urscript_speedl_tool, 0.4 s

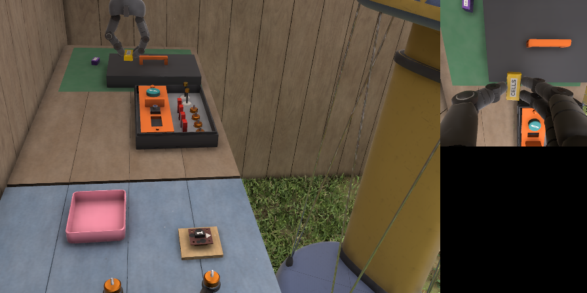R -263 485 1366, 0 100 1, 99 0 11, 24, tips 0 -24 176, 15 22 178, -15 22 178. Base. Camera 1412, 4 52 85, 100 -7 0

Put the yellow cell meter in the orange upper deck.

speedl(in_tool([-0.260, 0.070, 0.000, 0.01, -0.01, -0.04]), a=5)
rq_move(240)
set_thumb([0.000, 0.000, 0.000])
set_index([0.000, 0.000, 0.000])
set_middle([0.000, 0.000, 0.000])
set_base([0.000, 0.000, 0.000])
